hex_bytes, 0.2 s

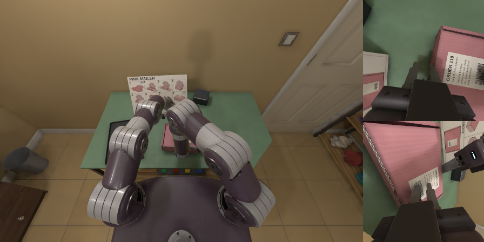R 18 771 415, 6 72 70, 5 -70 72, 18. L 18 792 560, 47 88 3, -5 6 -100, 29. Base. Head 0 54. Camera 1608, 0 81 58, 100 0 0

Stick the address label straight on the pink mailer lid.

803881878800800800CE8800800800800800800AF2800800800800800
